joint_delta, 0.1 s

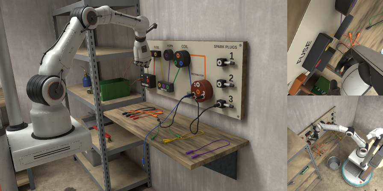R joints -22 35 65 4 70 89, 745 420 1102, 17 89 -42, 11 -45 -89, 12, tips 24 43 155, 25 91 157, 9 62 105, -14 57 93, -30 56 82. Torso joints 512. Base. Camera -118 -1049 1315, 49 83 -26, 85 -52 -7

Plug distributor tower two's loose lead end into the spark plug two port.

R505458589457467442499t500500500i500500500m500500500r500500500l500500501 B500500500
